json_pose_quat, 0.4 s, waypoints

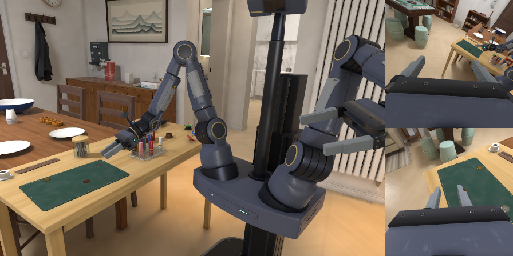R 435 -407 122, 88 -10 -46, -15 -98 -9, 38. L 331 284 360, 59 -75 -31, -74 -65 18, 110. Base. Camera 826 418 495, -69 -66 -29, -70 72 4
{"right": {"position": [0.435, -0.407, 0.122], "rotation": [0.002, 0.849, -0.090, 0.520], "gripper": 0.038}, "left": {"position": [0.331, 0.284, 0.360], "rotation": [0.308, 0.757, -0.282, 0.503], "gripper": 0.110}, "base": [0.000, 0.000, 0.000]}

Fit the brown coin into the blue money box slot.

{"right": {"position": [0.479, -0.460, 0.037], "rotation": [0.086, 0.845, -0.142, 0.508]}, "left": {"rotation": [0.308, 0.756, -0.283, 0.503]}}
